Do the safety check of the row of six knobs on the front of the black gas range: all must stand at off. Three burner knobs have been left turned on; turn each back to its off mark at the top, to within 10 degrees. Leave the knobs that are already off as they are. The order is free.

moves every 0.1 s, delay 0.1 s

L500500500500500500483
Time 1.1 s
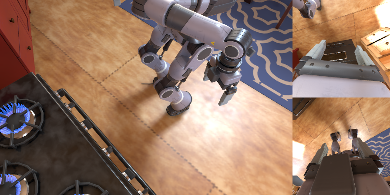C559 R462655471500600500465500594094e443604540 L556659351499600499536499407094e499607397

L498503496498499497500
L495507488496497492466
L489515475489494485500
L483522461481492478460
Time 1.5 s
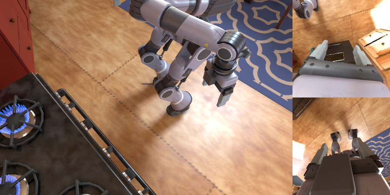C559 R462655471500600500465500594094e443604540 L554661348507600495538493408067e496610398

L478527451473493475500
L474528447467496476500
L472527445462500480500
L469525445460504483500
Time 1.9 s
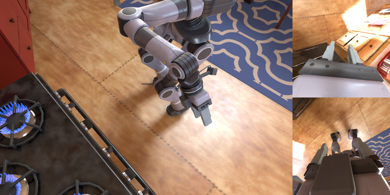C559 R462655471500600500465500594094e443604540 L545673327541582460535445424042e484636409

L465524446458510486500
L462524450458515488500
L459523456459521491500
L456522464462527492500
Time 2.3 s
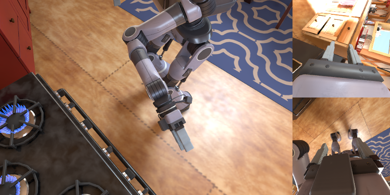C559 R462655471500600500465500594094e443604540 L530684306543536417512407466042e487667421

L461517476469528494500
L468512486477526495500
L471510492483525495500
L472510496486527495500
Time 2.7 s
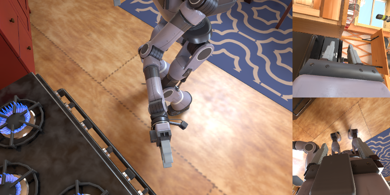C559 R462655471500600500465500594094e443604540 L515691297509497400498400503042e504692425

L471510500489530494500
L470511503491532492500
L468513507494535490500
L467516511498538487500
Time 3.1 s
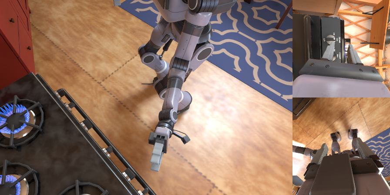C559 R462655471500600500465500594094e443605540 L503696297467484407494402519042e537707420

L471517513502534486500
L478515512504527487500
L485510509504518490500
L492505505503510494500
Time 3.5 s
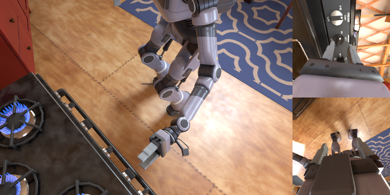C559 R462655471500600500465500594094e443605540 L494703302429496430485403520042e569700404

hold
L499500500500501499500
hold
hold
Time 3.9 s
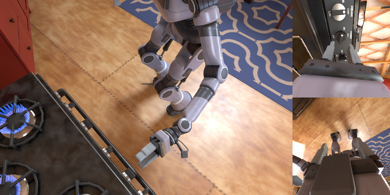C559 R462655471500600500465500594094e443605540 L493704303425500433483403519042e573696399

L493500492498499498500
L487500483495499496500
L484500478494499495500
L485501479494498494500
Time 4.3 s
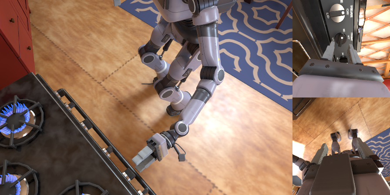C559 R462655471500600500465500594094e443604540 L489704298426500433479405523042e569695397

L488500485
L491500490498499498460
L495500495500500500460
L497501498500500500460
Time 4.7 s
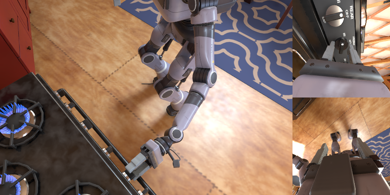C559 R462655471500600500465500594094e443604540 L485704292427500432474408528042e560694392

L499500499500500500467
hold
hold
hold
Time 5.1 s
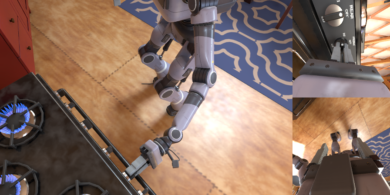C559 R462655471500600500465500594094e443604540 L485704292427500432474408527012e560694392

hold
hold
L500501499492500494500
L500502499484500486500
L500502499476500479500
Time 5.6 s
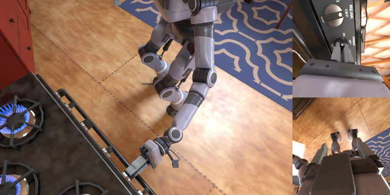C559 R462655471500600500465500594094e443605540 L485704292427501432471409530012e560694392

L500502499471499475500
L500502499468499473500
L501502499467499472500
L501502499468499472500
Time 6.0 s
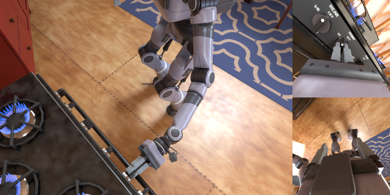C559 R462655471500600500465500594094e443604540 L485704292427501432444441559012e558695393

L501502499469499474500
L501502499476499480500
L501502499483500487530
L501502499491500494500
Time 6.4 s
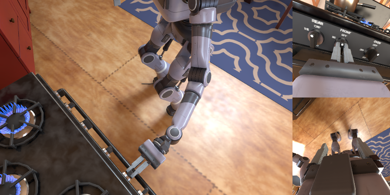C559 R462655471500600500465500594094e443604540 L484704292427501432432492573012e555696395

hold
hold
hold
hold
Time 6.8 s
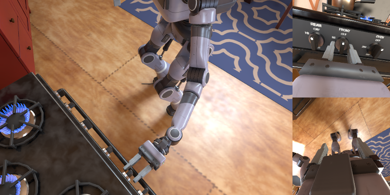C559 R462655471500600500465500594094e443605540 L485705292427500432432501573042e553697395

hold
L507500506
L512500514502500502500
L509500527511500510500
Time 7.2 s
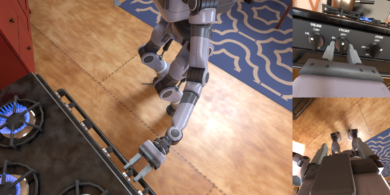C559 R462655471500600500465500594094e443604540 L486704293427500432432501573042e554697396

L500499538520500519500
L487499543528501526500
L478498542532501530500
L472498539534501532500
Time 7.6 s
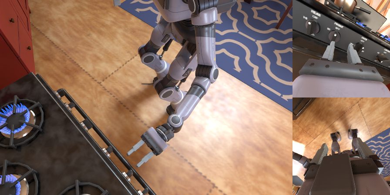C559 R462655471500600500465500594094e443605540 L485704307427500432436466569042e567700404

L470498538534501532500
L469498537534501532500
L468498536534501532500
L467498535534501532500
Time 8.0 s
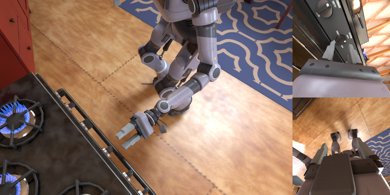C559 R462655471500600500465500594094e443605540 L473704323427500431464415538042e568703408

L467499534533502531500
L468499531532501530500
L468499529530501529500
L472499522525501524500
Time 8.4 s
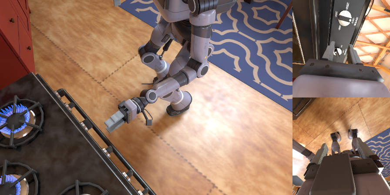C559 R462655471500600500465500594094e443604540 L459704338427500432508401491042e556708419

L478500515519501517500
L486501507511500510500
L492500503505500505500
L497500500
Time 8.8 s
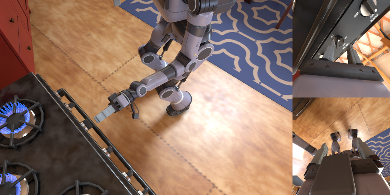C559 R462655471500600500465500594094e443604540 L449704345427500432534413464042e545710428

L499500499
hold
L500500500
L499500500
L494502497499501499500
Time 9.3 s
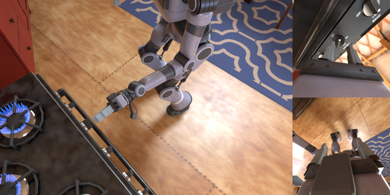C559 R462655471500600500465500594094e443605540 L448704345427500432535414463042e544710428

L488503493498501498500
L484503491498501498500
L484503492498502498500
L488503493498501498500
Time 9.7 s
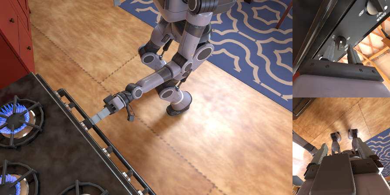C559 R462655471500600500465500594094e443605540 L444705343426500432533413464042e540709426

L492502494499500499460
L495500497500500500460
L498500498500500500460
hold
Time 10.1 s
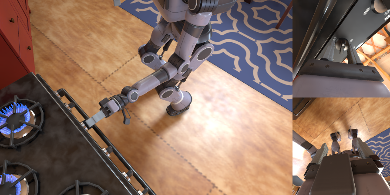C559 R462655471500600500465500594094e443605540 L440706340426500433531412465042e536708423

L500500500500500500460
hold
hold
hold
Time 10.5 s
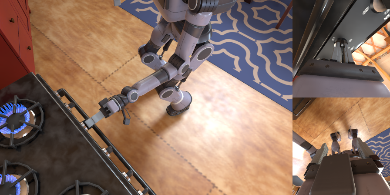C559 R462655471500600500465500594094e443604540 L440705340426500433531412465012e537708422

hold
L499503501491500492500
L499503502482499484500
L499503502473499476500
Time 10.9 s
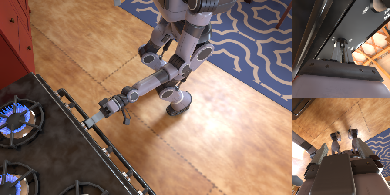C559 R462655471500600500465500594094e443605540 L440705340425500433527409469012e537708421

L498503502466499471500
L498503502463498468500
L498503503462498468500
L497503503463499468500
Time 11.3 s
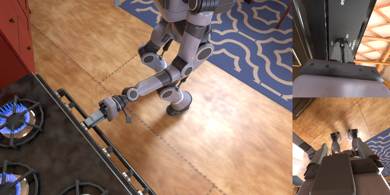C559 R462655471500600500465500594094e443605540 L441705339425501434489401511012e541707417

L497504503462499468500
L497504503463499469500
L496504504462500469500
L496504504462501468500
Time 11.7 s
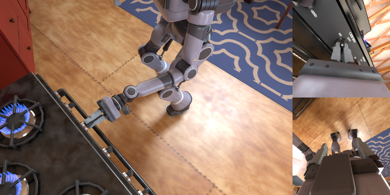C559 R462655471500600500465500594094e443605540 L441705339426501432449434554012e544705410

L495504505464501470500
L495504505472502477500
L495504505482502485530
L495504505491503492500
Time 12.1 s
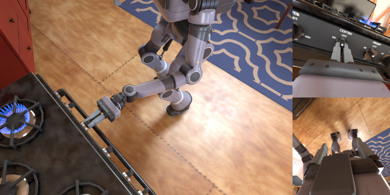C559 R462655471500600500465500594094e443605540 L441705339427500431432490572012e548702403

L495504505496503497500
hold
hold
hold
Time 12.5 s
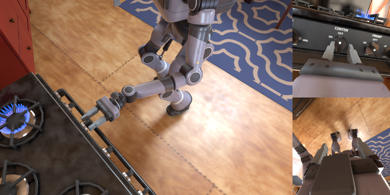C559 R462655471500600500465500594094e443605540 L440706340426500433433501574042e548701402

hold
L506500505500499500500e507500499
L512500511502498502500
L513499523508498507500
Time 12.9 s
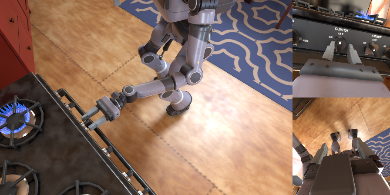C559 R462655471500600500465500594094e443605540 L441706341426500433433501574042e549701402

L508499533515499514500
L496499537521500520500
L484499535525500524500
L477498531527501525500e475510535
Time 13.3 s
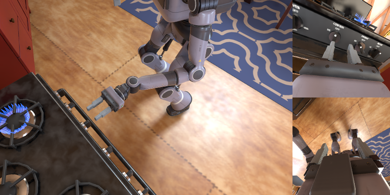C559 R462655471500600500465500594094e443605540 L443706353427500432434474571042e552706412

L475499527526501523500
L477499520521501519500
L481500514516500514500
L487500506509500508500
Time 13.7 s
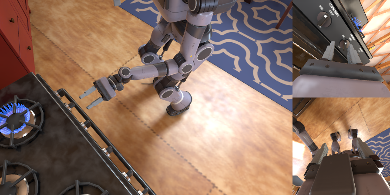C559 R462655471500600500465500594094e443604540 L433706365427500432450432553042e541709426

L492500502504500504500
hold
hold
hold
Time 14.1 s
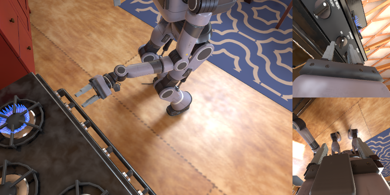C559 R462655471500600500465500594094e443605540 L429706367427500432456424547042e537709429

hold
L494500496
L487500492499501499500
L483500489
L484501489499500499500
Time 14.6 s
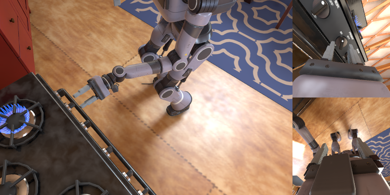C559 R462655471500600500465500594094e443605540 L427706365427500432456424548042e534708428

L488500492499500499500
L492500495500500499460
L495500497500500500460
L497501498500500500460
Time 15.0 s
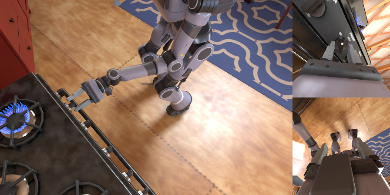C559 R462655471500600500465500594094e443605540 L422706361427500432455425548042e529706425

hold
L500500500500500500473
hold
hold
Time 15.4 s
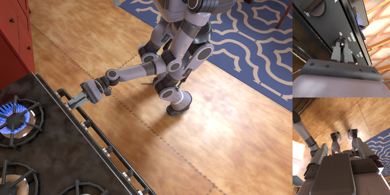C559 R462655471500600500465500594094e443605540 L421706361427500431454425548012e527706425

hold
hold
hold
L500500500492501494500
L500500500484501487500e506499489
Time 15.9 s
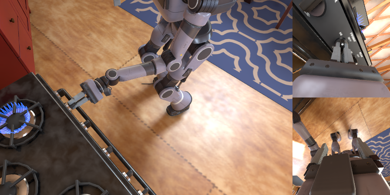C559 R462655471500600500465500594094e443605540 L421706361427501431454425548012e527706425

L500499501477501480500
L500499501472500475500
L499499501470500473500
L499499502471500474500e505497484
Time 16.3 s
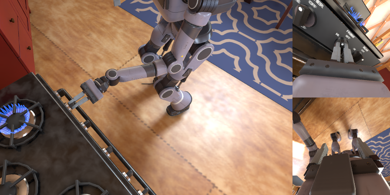C559 R462655471500600500465500594094e443604540 L421706360427501431438456565012e529705421

L499499502477501480500
L498499502485501488530
L498498503493501494500
L498498503497501498500
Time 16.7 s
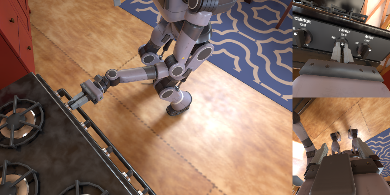C559 R462655471500600500465500594094e443605540 L422706360427501431431498573012e531704416

hold
hold
L500500499
hold
hold
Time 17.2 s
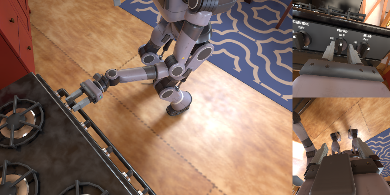C559 R462655471500600500465500594094e443604540 L421706361427500432432501573042e531704416

L509500507
L518500515500499500540
L526500523500499500540
L531500527500500501540
